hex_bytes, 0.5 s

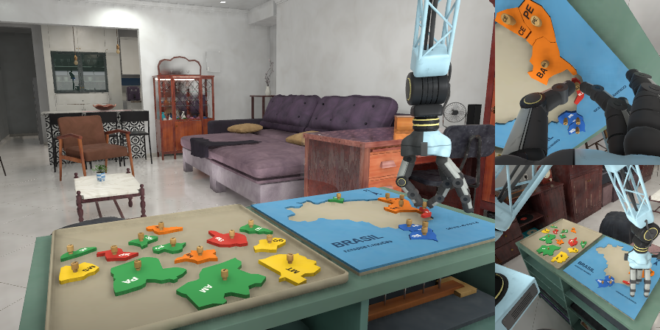R 447 274 950, 6 100 -2, 89 -6 -46, 6, tips 0 -16 175, 30 94 176, 0 13 178, -30 94 177. Base. Camera 326, 0 19 98, 100 1 0

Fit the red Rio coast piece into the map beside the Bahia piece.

82A81E88E7FD80375EFFF800800800800800800800800800800800800800800800
